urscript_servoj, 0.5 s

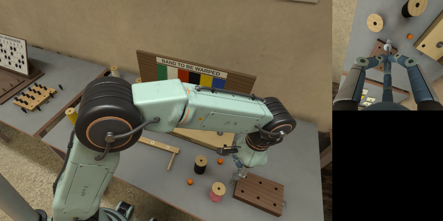R joints 53 16 90 9 68 -55, 303 -385 164, 0 0 -100, 100 -1 0, 3, tips 0 -10 145, 8 4 145, -9 5 145. Torso joints 192. Base. Camera -34 -297 753, 59 31 -75, 42 -90 -4
servoj([0.9207, 0.2854, 1.5707, 0.1583, 1.1800, -0.9621])
rq_move(250)
set_thumb([0.000, -0.010, 0.145])
set_index([0.008, 0.004, 0.145])
set_middle([-0.009, 0.005, 0.145])
set_torso([0.192])
set_base([0.000, 0.000, 0.0000])

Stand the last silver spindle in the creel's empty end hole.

servoj([0.6729, 0.1491, 1.6718, 0.1243, 1.1889, -0.7009])
rq_move(255)
set_thumb([0.000, -0.001, 0.140])
set_index([-0.004, -0.002, 0.138])
set_middle([0.002, -0.002, 0.138])
set_base([0.000, 0.000, -0.0001])
